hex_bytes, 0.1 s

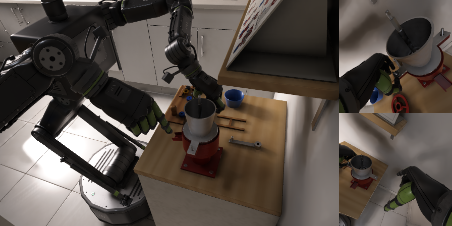R -94 363 362, 7 98 17, 93 0 -37, 71, tips 15 -12 123, 15 105 124, 6 44 74, -10 40 66, -22 39 60. L 76 535 575, 1 100 1, -86 0 51, 15, tips 17 -26 107, 17 -68 108, 6 -43 74, -10 -40 66, -21 -39 60. Base. Camera 686, -7 68 73, 99 10 0

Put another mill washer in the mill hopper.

84B7E68378098027D646D80083C8098007DE80D8008008008008008008008008008008047AE7F880C800D69800800800800800800800800800800800800800800800800800800
